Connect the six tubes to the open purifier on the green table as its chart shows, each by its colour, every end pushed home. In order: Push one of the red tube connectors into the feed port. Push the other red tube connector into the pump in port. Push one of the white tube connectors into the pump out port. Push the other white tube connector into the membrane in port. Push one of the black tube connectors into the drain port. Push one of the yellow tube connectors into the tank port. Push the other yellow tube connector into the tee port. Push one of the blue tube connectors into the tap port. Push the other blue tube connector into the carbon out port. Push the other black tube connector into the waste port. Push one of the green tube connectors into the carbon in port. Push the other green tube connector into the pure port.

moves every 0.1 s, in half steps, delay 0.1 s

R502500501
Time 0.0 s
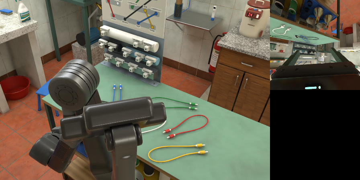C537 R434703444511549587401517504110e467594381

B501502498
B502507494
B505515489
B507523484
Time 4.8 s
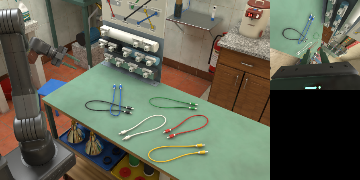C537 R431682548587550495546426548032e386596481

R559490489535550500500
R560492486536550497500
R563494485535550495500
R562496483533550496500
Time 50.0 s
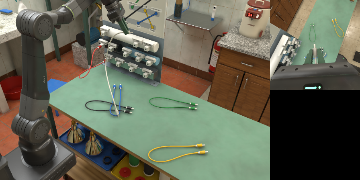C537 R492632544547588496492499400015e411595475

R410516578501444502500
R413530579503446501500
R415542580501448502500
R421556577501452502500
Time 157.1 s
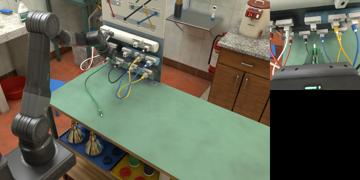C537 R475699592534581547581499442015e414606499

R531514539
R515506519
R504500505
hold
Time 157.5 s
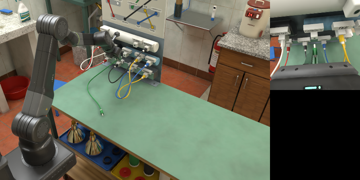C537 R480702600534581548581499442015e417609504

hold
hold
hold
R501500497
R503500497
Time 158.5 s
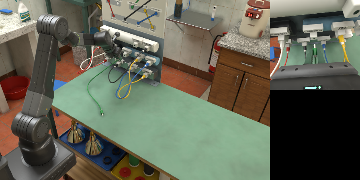C537 R481702600535581548581499442015e417610504

R514496516
R510496513
R507496510
R507498510
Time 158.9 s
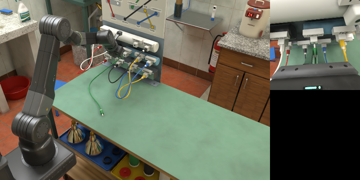C537 R483702603533581548582500443015e419612506

R509498509
R509498509
R510498513502502499500
R512500517
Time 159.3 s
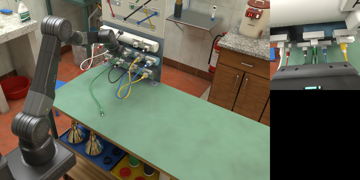C537 R485702606533581548582500443015e420614509

R514500516504500498500
R515502519
R511502515
hold
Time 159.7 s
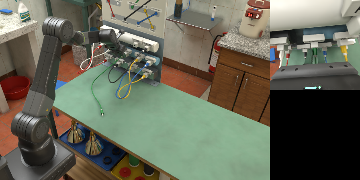C537 R486702607533581548582500442015e421615510

hold
R504500505
R499498498502500499517
R498498496
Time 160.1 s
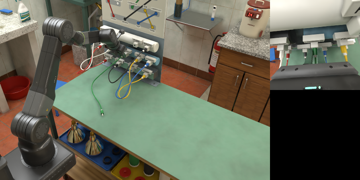C537 R486702607533581548582500442015e421615509

R498498496
hold
hold
hold
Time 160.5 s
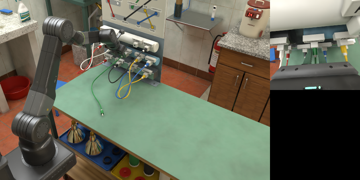C537 R486702607533581548582500442031e421614509

R498494495
R487476480
R477454462500504500500
R469438446500512500500
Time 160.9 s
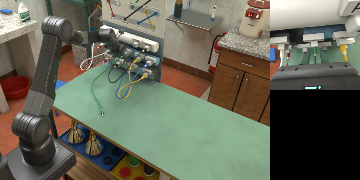C537 R485700605533581548582501442032e419612507

R466432439500520500500
R464424429498536501500
R462420416496548502500
R462422405498556501500
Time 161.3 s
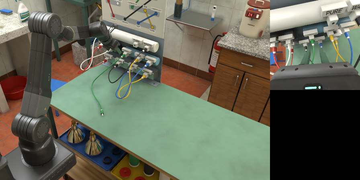C537 R476683590543581540567500426032e409600490

R461432399499558503500
R462448390497558503500
R464464380497560503500
R463480374499560503500
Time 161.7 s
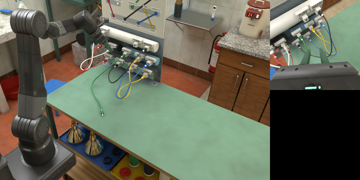C537 R469670570553582521536501407032e403595478

R463492370499558503500
R466502371499558503500
R469510376497560503500
R472526394498560505500
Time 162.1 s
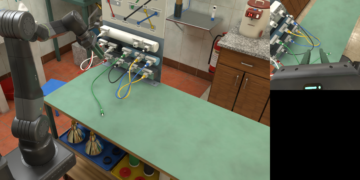C537 R461668543555583497492502400032e398591463

R478546416500560504500
R487568438500560504500
R495588459500558504500
R502606479499558503500
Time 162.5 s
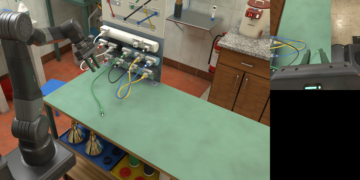C537 R456677524546585474449501414032e398591462

R505616498501558502500
R510622507503556501500
R510620507503554501500
R508610507503550503500
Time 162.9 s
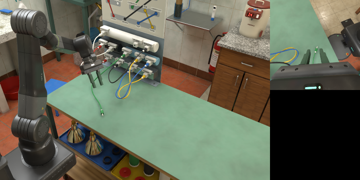C537 R457703522530586457417501444032e405597483

R505596506503544503500
R504572505503532501500
R503548503502522499500
R501522502502512499500
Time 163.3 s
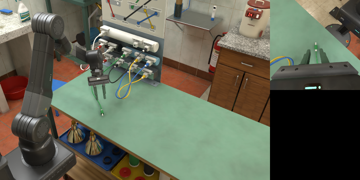C537 R459725524512586451403500476032e416608502

R500506500
hold
hold
R500518489503498501500
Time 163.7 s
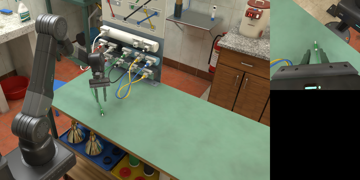C537 R459727524511587451402500479032e416608502

R499538478505496502500
R501542478505496502500
R500536480504498500500
R500530485
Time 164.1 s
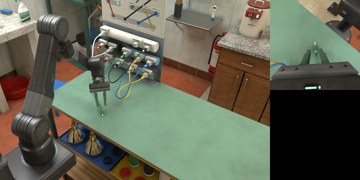C537 R459735520511588454403500477032e419610504

R499524487
R500522489
R502520490
R501512493
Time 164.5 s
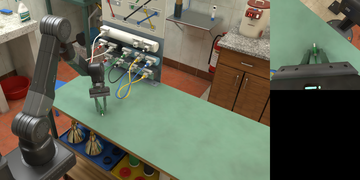C537 R459741518511588455403500477032e420612507

hold
R499498498
R500498500503500501468
hold
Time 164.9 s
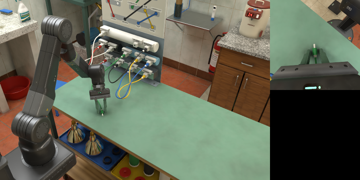C537 R459742518511589455403500477032e420612506

R499500498500500500500
hold
hold
hold
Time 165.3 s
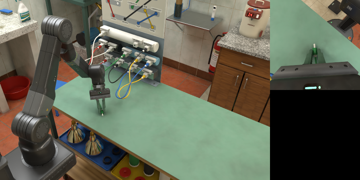C537 R460742518511589455403500477015e420613507

hold
hold
R497472508500498500500
R493442519500496500500
R491422519500488500500
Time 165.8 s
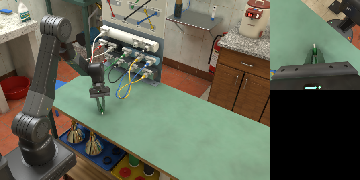C537 R459736520511589455403500476015e418610503

R492414512498478501500
R494404501497464499500
R494398492497452499500
R492396486499446498500
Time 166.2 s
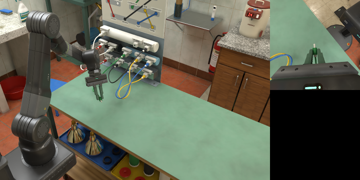C537 R458718521521588458410500455015e412602494

R493398485499444498500
R494400487497444499500
R496404491497444499500
R500412500498444496500
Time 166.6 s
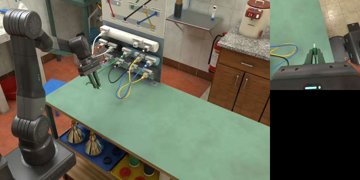C537 R456693519539588472442500419015e400591466

R506422513498444496500
R514436527499444498500
R524448540499444498500
R533462555499444498500
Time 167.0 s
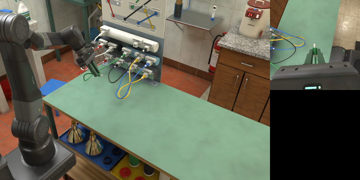C537 R459678524549587491481500402015e396590454

R539476568499442498500
R546488583501442497500
R550496592501444497500
R553498594501444497500
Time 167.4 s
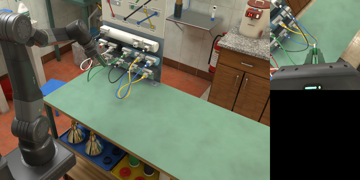C537 R469675542550586512524499403015e399590460

R552498593503442497500
R552500593503442497500
R552500593504444498500
R555502594502450499500
